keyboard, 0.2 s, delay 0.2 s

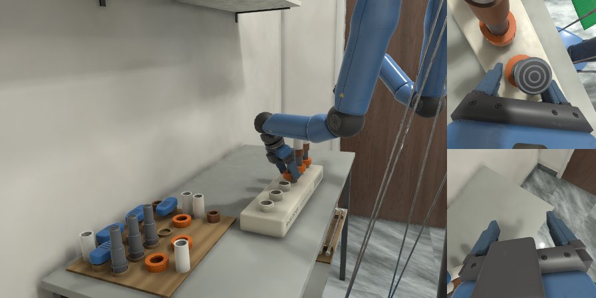R 535 194 1594, -23 71 67, 94 0 33, 94. L 223 442 1240, 41 89 20, 44 0 -90, 70. Base. Camera 542, -1 27 96, 100 5 0

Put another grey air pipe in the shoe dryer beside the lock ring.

L> a2 r14 s1 q1
